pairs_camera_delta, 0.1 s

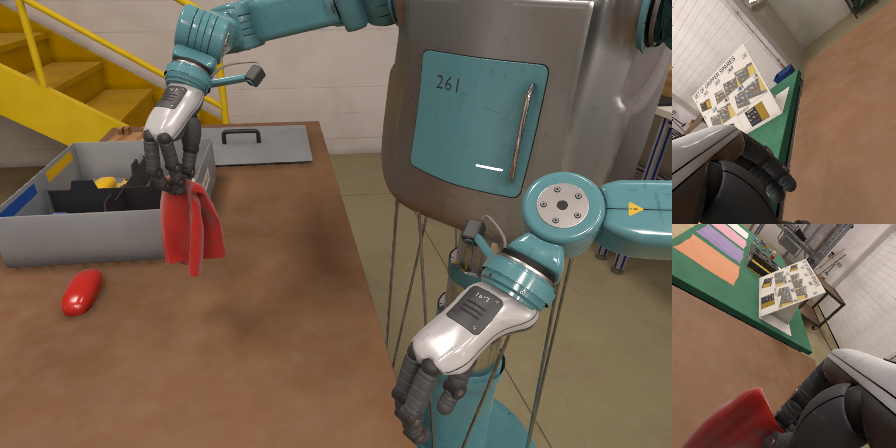R -223 -55 666, -3 91 42, -38 38 -84, 0, tips 13 34 125, 17 48 125, 4 50 126. L 92 183 454, -11 91 39, 79 -16 60, 30, tips 15 -24 124, 21 -69 125, 4 -69 125. Base. Camera 510, 0 -88 -48

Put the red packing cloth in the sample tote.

R: position x=-11 y=-15 z=+15 rotation rx=-0.1 ry=+4.8 rz=+2.7 grip=+1 thumb thumb_x=+4 thumb_y=+23 thumb_z=-8 index index_x=+2 index_y=-13 index_z=-5 middle middle_x=+1 middle_y=-7 middle_z=-4 | L: position x=+0 y=+0 z=+0 grip=+1 thumb thumb_x=+0 thumb_y=+0 thumb_z=+0 index index_x=+0 index_y=+0 index_z=+0 middle middle_x=+0 middle_y=-1 middle_z=+0 | base forward=+0 left=+0 turn_left=+0.0
